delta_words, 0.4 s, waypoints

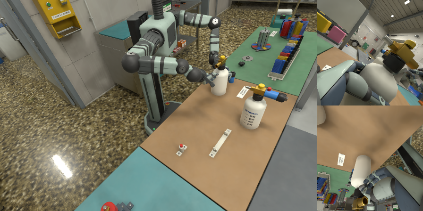R 223 557 778, 85 6 52, -28 89 37, 5, tips 13 29 104, 20 49 105, 5 46 104, -9 37 47. L 292 633 882, -50 0 -87, -87 -1 50, 81, tips 12 13 102, 18 -87 105, 3 -86 106, -10 -87 103. Base. Camera 760, -10 68 72, 99 15 0

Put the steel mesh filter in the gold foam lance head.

R left 6 up 20 away 32 tipaway 6 ccw 1 tipright 5 close 5t501510497i499493497m500497499r500500500 L right 0 tipaway 0 close 9t501472505i500513502m501517500r500504500 B500500500
